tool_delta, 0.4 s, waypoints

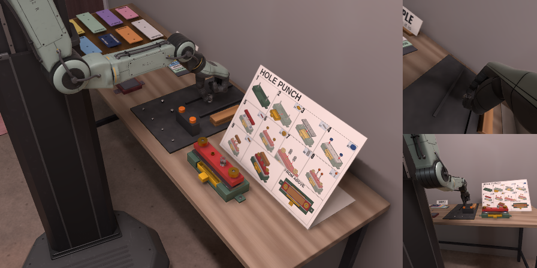R 28 880 1228, 0 100 0, 83 0 55, 3, tips 20 39 148, 22 70 150, 8 52 86, -13 49 76. Base. Camera 921, 0 65 76, 100 0 0

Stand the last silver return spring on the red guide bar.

R443462443500500500497t501506499i501493498m500500494r500501496 B500500500
